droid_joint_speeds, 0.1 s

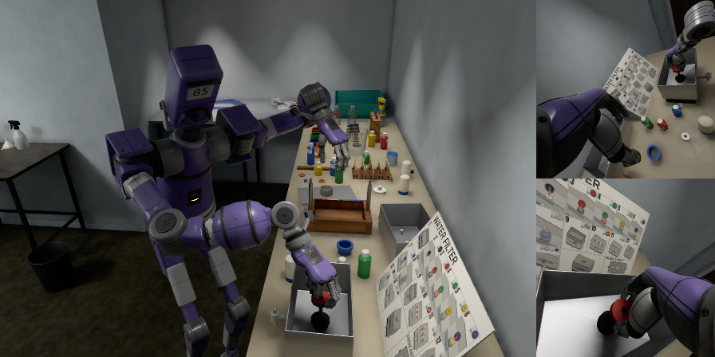R joints 99 6 -68 69 38 -78 52, 646 54 152, 1 0 -100, 100 10 1, 40, tips 15 19 124, 24 74 125, 6 75 125, -10 44 55. L joints 86 93 -25 130 91 -87 39, 380 335 343, 0 0 -100, -100 -1 0, 63, tips 15 -8 124, 24 -86 126, 6 -85 125, -10 -40 66. Torso joints 435. Base. Camera 1171 -439 818, -75 50 -43, 57 82 -4

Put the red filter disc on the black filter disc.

[-0.01, 0.00, 0.00, 0.00, -0.01, 0.01, 0.00, 0.73, 0.000, 0.000, 0.000, 0.000, 0.000, 0.000, 0.000, 0.000, 0.000, 0.000, 0.000, 0.000, 0.00, 0.00, 0.00, 0.00, 0.00, 0.00, 0.00, 0.35, 0.000, 0.000, 0.000, 0.000, 0.000, 0.000, 0.000, 0.000, 0.000, 0.000, 0.000, 0.000, 0.000, 0.000, 0.000, 0.00]
